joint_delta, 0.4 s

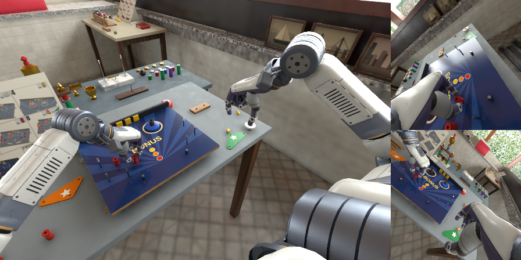R joints 146 110 -116 127 83 -87 14, 382 -441 1007, 0 0 -100, 100 10 0, 38, tips 15 11 125, 15 83 126, 6 43 74, -10 40 66, -22 39 60. L joints 66 -1 -62 72 65 -71 -14, 558 -168 872, 0 0 -100, -26 97 0, 4, tips 16 -32 124, 16 -58 125, 6 -45 63, -10 -43 56, -22 -42 51. Torso joints 616. Base. Head -39 40. Camera 115 -54 1336, 59 -48 -65, -64 -77 0

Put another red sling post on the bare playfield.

R500500500500500500500501t500500500i500500500m500500500r500500499l500500500 L497501499500498503499496t502486496i502512495m500501501r500500500l501501500
